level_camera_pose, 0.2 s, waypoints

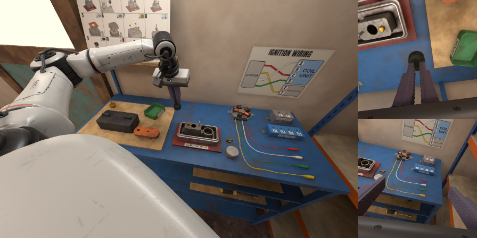R 398 139 -22, 14 50 86, 99 -5 -13, 128. L -9 335 488, 13 95 30, -97 6 25, 10. Base. Head 42 43. Camera 497, 0 68 73, 100 0 0
R599535245514550586599495487128 L498584372513595530403506525010 B500500500 E500500

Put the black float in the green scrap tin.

L486588379509594532402503520007
